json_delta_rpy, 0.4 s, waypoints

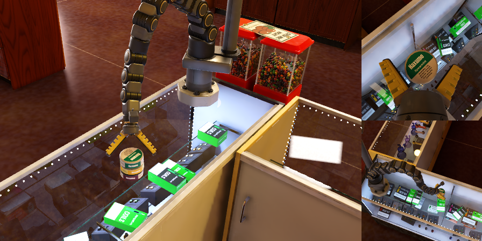R 500 -113 72, 63 19 -75, 29 -96 0, 88. Camera 1314 172 787, -81 -15 -57, -20 98 4

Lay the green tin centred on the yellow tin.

{"arm": {"position": {"x": -30.8, "y": -8.8, "z": 57.7}, "rotation": {"roll": -0.2, "pitch": -0.3, "yaw": -0.3}}}
